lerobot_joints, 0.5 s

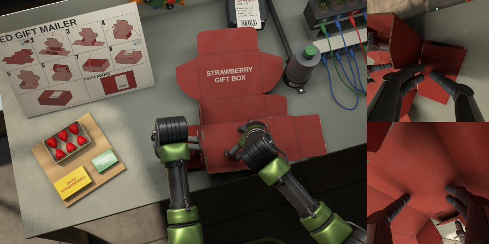R joints -26 3 95 -32 -72 -100, 529 -38 822, 18 25 -95, -72 70 4, 70, tips 0 -44 146, 12 43 147, -12 43 146. L joints -8 14 86 -10 -100 -89, 541 105 837, -5 -50 -86, 8 86 -51, 10, tips 0 12 144, 12 -15 147, -12 -14 147. Torso joints 658. Base. Camera 231 211 2168, 29 -8 -95, -27 -96 0
{"right_j1.pos": -26.3, "right_j2.pos": 2.6, "right_j3.pos": 95.4, "right_j4.pos": -31.6, "right_j5.pos": -71.7, "right_j6.pos": -99.5, "right_grip.pos": 55, "right_thumb_x.pos": 0.0, "right_thumb_y.pos": -43.6, "right_thumb_z.pos": 145.6, "right_index_x.pos": 11.5, "right_index_y.pos": 42.7, "right_index_z.pos": 146.9, "right_middle_x.pos": -11.5, "right_middle_y.pos": 43.2, "right_middle_z.pos": 146.4, "left_j1.pos": -7.7, "left_j2.pos": 14.0, "left_j3.pos": 85.6, "left_j4.pos": -9.7, "left_j5.pos": -100.0, "left_j6.pos": -89.4, "left_grip.pos": 8, "left_thumb_x.pos": 0.0, "left_thumb_y.pos": 12.1, "left_thumb_z.pos": 143.7, "left_index_x.pos": 11.5, "left_index_y.pos": -15.5, "left_index_z.pos": 147.0, "left_middle_x.pos": -11.5, "left_middle_y.pos": -13.8, "left_middle_z.pos": 146.6, "t1.pos": 657.7, "forward.pos": 0.0, "left.pos": 0.0, "turn_left.pos": 0.0}

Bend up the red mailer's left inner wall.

{"right_j1.pos": -26.3, "right_j2.pos": 2.6, "right_j3.pos": 94.0, "right_j4.pos": -31.6, "right_j5.pos": -70.6, "right_j6.pos": -98.7, "right_grip.pos": 61, "right_thumb_x.pos": 0.0, "right_thumb_y.pos": -48.8, "right_thumb_z.pos": 146.2, "right_index_x.pos": 11.5, "right_index_y.pos": 47.9, "right_index_z.pos": 148.2, "right_middle_x.pos": -11.5, "right_middle_y.pos": 42.5, "right_middle_z.pos": 146.4, "left_j1.pos": -7.1, "left_j2.pos": 14.4, "left_j3.pos": 85.0, "left_j4.pos": -12.8, "left_j5.pos": -99.5, "left_j6.pos": -91.6, "left_grip.pos": 17, "left_thumb_x.pos": 0.0, "left_thumb_y.pos": 22.7, "left_thumb_z.pos": 147.4, "left_index_x.pos": 11.5, "left_index_y.pos": -16.7, "left_index_z.pos": 146.7, "left_middle_x.pos": -11.5, "left_middle_y.pos": -15.5, "left_middle_z.pos": 147.2, "t1.pos": 656.7, "forward.pos": -0.1, "left.pos": 0.0, "turn_left.pos": 0.0}
